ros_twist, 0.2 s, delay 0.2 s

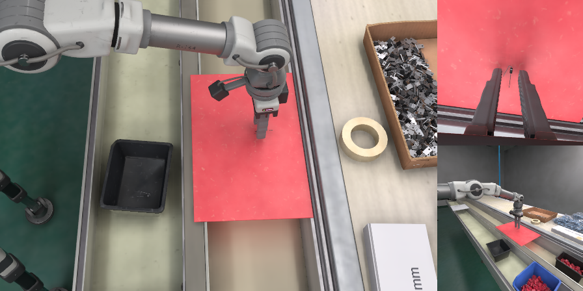R 477 538 100, 3 3 -100, -76 65 0, 22. Camera 725 120 910, -30 36 -88, 74 67 2

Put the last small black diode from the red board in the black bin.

twist: {linear: {x: -0.001, y: 0.000, z: -0.019}, angular: {x: 0.00, y: 0.00, z: 0.00}}
gripper: {position: 0.022}
